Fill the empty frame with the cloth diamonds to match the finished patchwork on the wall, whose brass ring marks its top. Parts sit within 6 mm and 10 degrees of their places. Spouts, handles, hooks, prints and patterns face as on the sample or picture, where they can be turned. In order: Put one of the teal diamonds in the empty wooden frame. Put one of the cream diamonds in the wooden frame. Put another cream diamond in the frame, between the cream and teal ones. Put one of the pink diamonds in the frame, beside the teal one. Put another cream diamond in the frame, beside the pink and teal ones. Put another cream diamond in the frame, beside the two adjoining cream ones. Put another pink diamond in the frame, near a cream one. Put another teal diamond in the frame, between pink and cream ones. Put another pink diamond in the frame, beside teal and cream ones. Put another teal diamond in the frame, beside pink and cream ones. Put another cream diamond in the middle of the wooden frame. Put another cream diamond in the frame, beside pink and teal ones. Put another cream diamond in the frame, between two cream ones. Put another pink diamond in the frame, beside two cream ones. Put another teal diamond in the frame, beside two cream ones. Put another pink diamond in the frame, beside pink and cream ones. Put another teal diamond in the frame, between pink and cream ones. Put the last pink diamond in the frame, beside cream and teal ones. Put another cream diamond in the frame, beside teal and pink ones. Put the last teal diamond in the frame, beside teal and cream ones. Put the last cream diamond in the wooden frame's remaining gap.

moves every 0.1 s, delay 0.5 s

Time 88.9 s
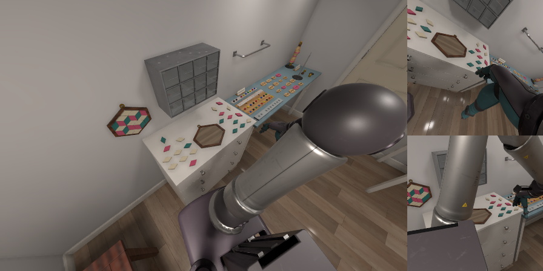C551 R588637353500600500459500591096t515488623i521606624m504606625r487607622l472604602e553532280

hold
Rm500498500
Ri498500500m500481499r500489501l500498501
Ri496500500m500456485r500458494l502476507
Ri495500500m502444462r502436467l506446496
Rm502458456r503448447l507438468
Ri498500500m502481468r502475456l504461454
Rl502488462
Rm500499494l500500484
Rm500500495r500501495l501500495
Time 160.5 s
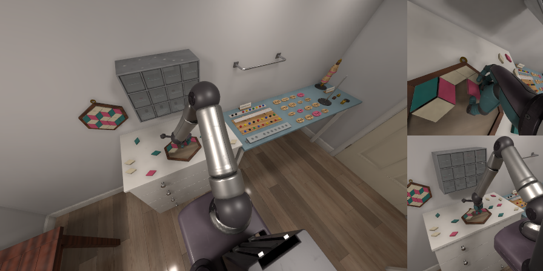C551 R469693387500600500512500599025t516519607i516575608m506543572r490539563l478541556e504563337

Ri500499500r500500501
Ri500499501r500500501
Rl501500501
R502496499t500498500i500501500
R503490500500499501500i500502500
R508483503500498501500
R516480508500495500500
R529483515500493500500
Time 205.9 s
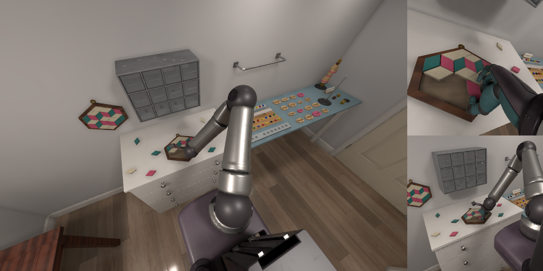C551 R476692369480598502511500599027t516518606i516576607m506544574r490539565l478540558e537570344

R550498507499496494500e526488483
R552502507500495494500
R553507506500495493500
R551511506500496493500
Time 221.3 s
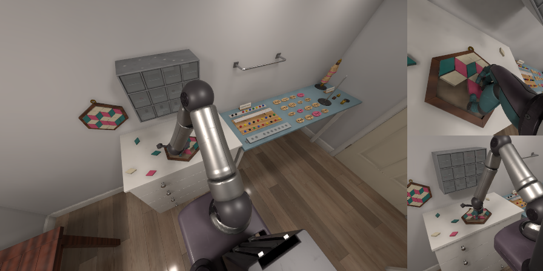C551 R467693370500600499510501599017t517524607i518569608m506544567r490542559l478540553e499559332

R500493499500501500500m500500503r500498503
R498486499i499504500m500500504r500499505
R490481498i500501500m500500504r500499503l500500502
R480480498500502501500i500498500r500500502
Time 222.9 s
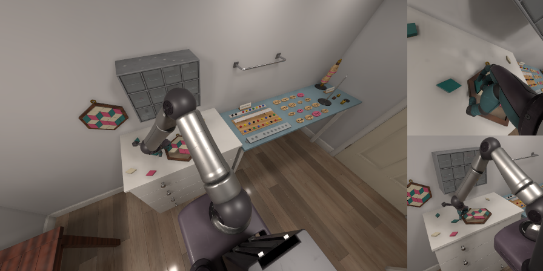C551 R433688367500600499517501599028t516517607i516576608m506543574r490540566l479539559e483566329

hold
hold
R502503501500501500500
R502508502500502500500t500502500i500498500
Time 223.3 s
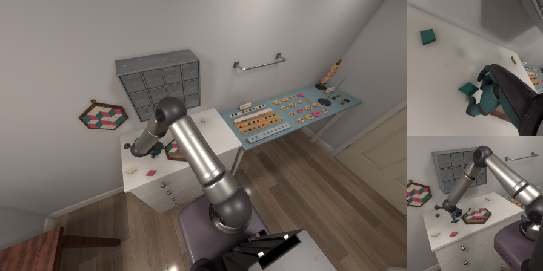C551 R424692367500600500519500598028t516517607i516576608m506543574r490540566l479539559e477572329

R502511502t500503499m500500499r500500499
R501510501t501505500i501496500m500501500r499500500
R501506500t501507500m500501500
Rt500502499i500497499m500500499r500500499l500500499
R501501499t500501500i500496500m500499500r501500500l500500501
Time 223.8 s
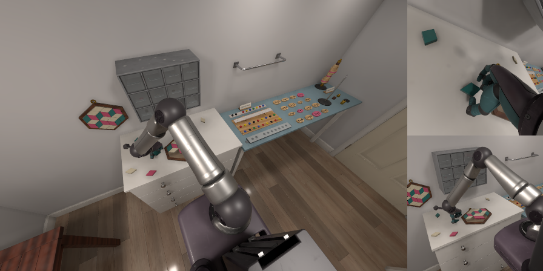C551 R424693367500600500520500598028t516517607i516576608m506543574r490540566l479539559e477573329

Rt500506500i500495500
Rt500503501m500500501r500500501l500500501
Rt501500500i500500501
Rt500499499i500498499m500500499r499500499l500500499
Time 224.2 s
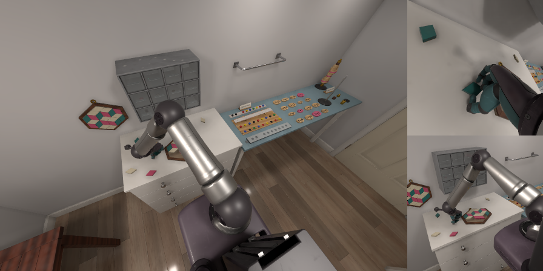C551 R424696367500600500521500598020t517523606i517572607m506544574r490540566l479539559e476575330

R501498500t500500499i500497499m500500497r500500497l501500497
R502493499500499500500t500503499i501496498
R503486499500497500500m500500497r500500497
R507481499500492500500m500500497r500500497l500500498
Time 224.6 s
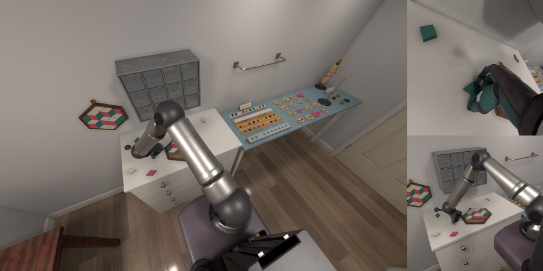C551 R424696367500600500521500598017t517524607i517569608m506544574r490540566l479539560e476575330

R511479500500486500500i500497499m500500497l500500498
R517481500500482500500m500500497r500501498l500500498
R522484499500479500500m500500497r500501498l500501498
R526486498500478500500
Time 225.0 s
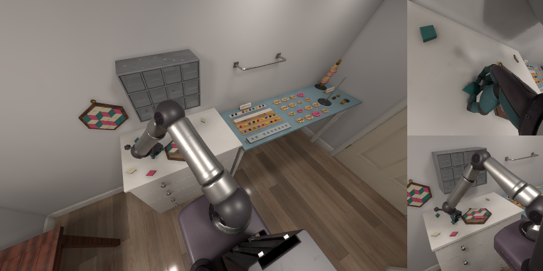C551 R424694367500600500520500598017t517524607i517568607m506544571r490540563l479539557e477574330

R527488497500477500500
R528491497500477501500r500501499
R528495498500477501500
R529498498500477500500
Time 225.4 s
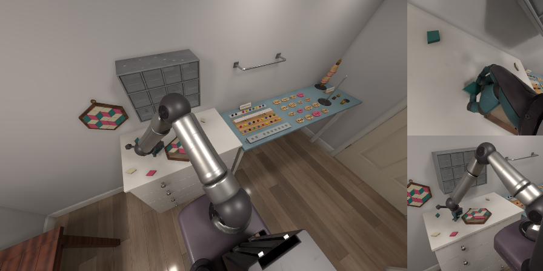C551 R429688367500600500501500600017t517524607i517568607m506544567r490540560l479540555e483566329

R528499498500477500500
R529499497500477500500
R528499497500477500500
R528500497500477500500
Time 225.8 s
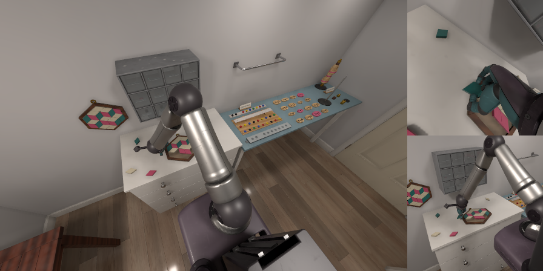C551 R438685367500600500473500596017t517524607i517568607m506544566r490541559l479540554e493558328

R527502497499477500500
R526505498499478501500
R522508499500479501500
R517509499500483501500
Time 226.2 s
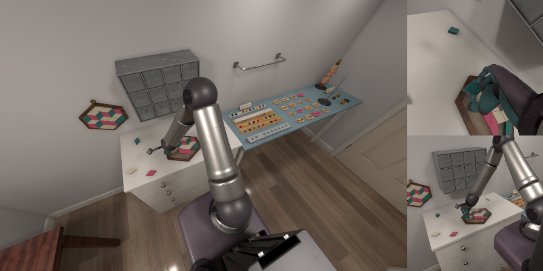C551 R447685366500600500447500585017t517524607i517568607m506544566r490541559l479540554e505556331

R511508499500487500500
R506505499500493500500
hold
hold
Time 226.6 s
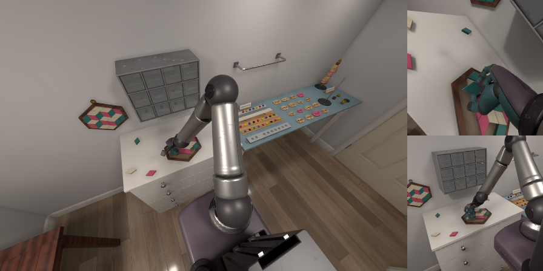C551 R456686365500600500427500568017t517524607i517568607m506544566r490541559l479540554e521559337

hold
R501503500
R501507501
R501509503
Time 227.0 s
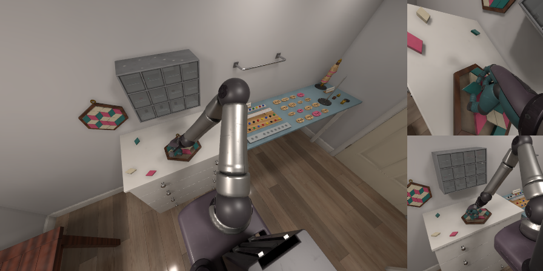C551 R458689365500600500419500559017t517524607i517568607m506544566r490541559l479540554e528562340

R501508505
R501506504
R501504502t500502499i500497500
Rt500501500i500499500
R501501500t500499500i500501500
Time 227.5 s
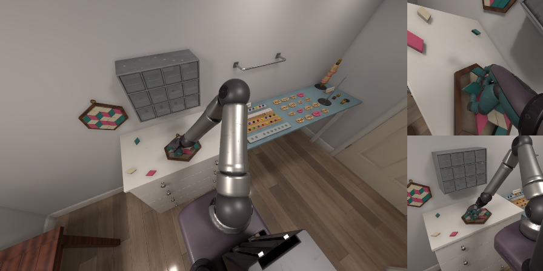C551 R458690365500600500419500559017t517524607i517568607m506544566r490541559l479540554e528564341

Rt500496500i500503499
Rt499494501i499505500
R500500499t499496500m500500503r500500502l500500502
Rm500500505r500498503l500499504
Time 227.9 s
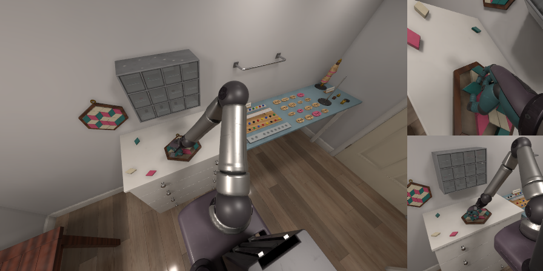C551 R459693367500600500419500559017t517524607i517569608m506544566r490541559l479540554e528566342

Rt500500499i500502500m500500505r500498503
Rr500500502
Ri500502500r500500502
hold
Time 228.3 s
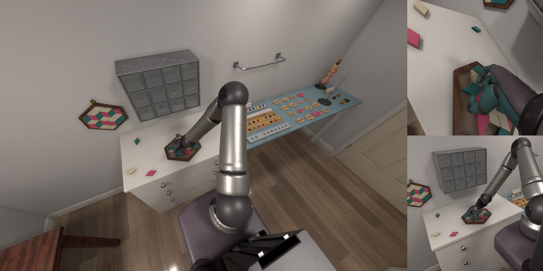C551 R459693367500600500419500559023t516520607i517572607m506544566r490541559l479540554e528566343

Rr500500501
R500500499
hold
hold
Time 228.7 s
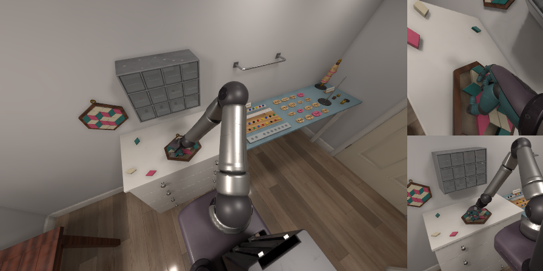C551 R458693367500600500419500559025t516519606i517574607m506544572r491540563l478539558e528566343

R500493498t500498500i499503501m500500501r500500501l501500501
R499486496m500500502r500500502
R492481490500499500500m500500502
R484480483500498500500i500500499l500500501
R473484472m500500501e475484487
R466488464500497500500i500499500e467488488
R460494458500497500500e460492489
